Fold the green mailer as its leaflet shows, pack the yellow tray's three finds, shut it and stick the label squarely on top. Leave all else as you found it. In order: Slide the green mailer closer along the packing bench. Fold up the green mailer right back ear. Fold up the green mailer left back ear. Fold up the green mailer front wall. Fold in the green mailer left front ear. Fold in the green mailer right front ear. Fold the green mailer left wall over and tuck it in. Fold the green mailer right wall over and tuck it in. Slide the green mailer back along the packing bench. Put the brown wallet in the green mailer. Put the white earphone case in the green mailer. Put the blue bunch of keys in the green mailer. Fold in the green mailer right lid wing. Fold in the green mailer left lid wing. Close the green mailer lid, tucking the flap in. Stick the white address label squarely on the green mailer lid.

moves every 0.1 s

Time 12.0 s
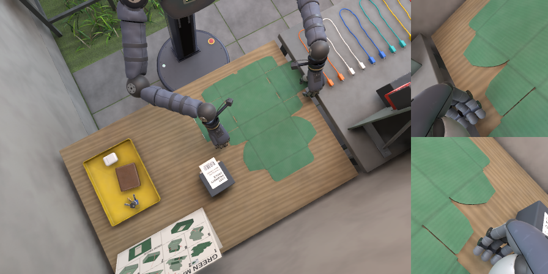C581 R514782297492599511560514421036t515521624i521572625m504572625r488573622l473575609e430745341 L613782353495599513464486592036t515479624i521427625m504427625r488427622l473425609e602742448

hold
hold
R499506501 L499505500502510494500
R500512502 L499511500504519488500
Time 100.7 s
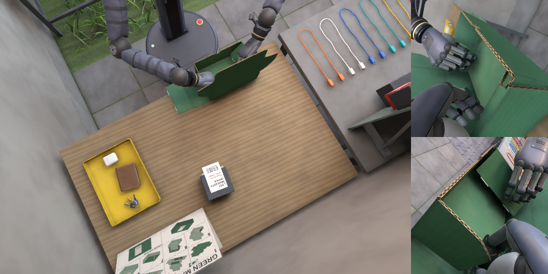C581 R501789356514597483589495545000t519541623i522554625m505551624r488549621l473550609e407756388 L548780379524584451589501545050t515484624i521420625m504419625r487422622l472420609e589723482

L504512497501500499500t500493500i500506500m500503500r500503500l500503500
L504512497502500501500l500503500
L504511498t501492499i500506500m500503500r500503500l500503500
L504510499503500501500t501491499i500506500m500504500r500503500l500503500
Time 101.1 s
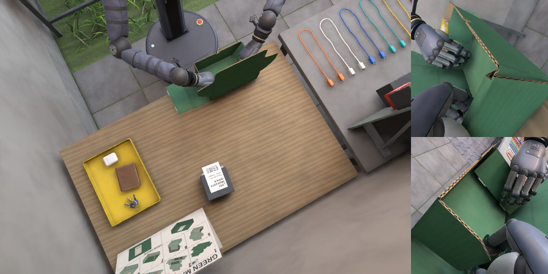C581 R501789356514597483589495545000t519541623i522554625m505551624r488549621l473550609e407755388 L550784378524585452590500545041t515479624i521424625m504422625r487426622l472424609e588724482

L504509499504500501500t501491498i500507499m500504499r500503500l500503500
L504509499505500501500t501490498i500508499m500504499r500503500l500503500e499498495
L503508500504500500500t501490498i500508499m500504499r500503500l500503500e500496496
L503507500502500498500t501490498i500508499e500498499
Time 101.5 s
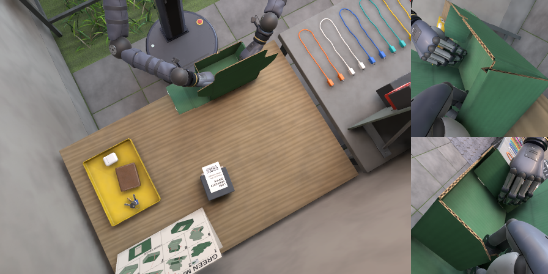C581 R501789356514597483589495545000t519541623i522554625m505551624r488549621l473550609e407755388 L551786379524587456590498545030t515473623i520428625m504428624r487430622l473428609e588724480

L504506500500500498500t501490498i500508499m500503500r500502500l500502500
L504505500498500498500t502489498i500509499m500503500r500502500l500502500
L505504501497500498500t502489498i500510499m500503500r500502500l500502500
L505504501497500498500t502488498i500512498m500503500r500502500l500502500
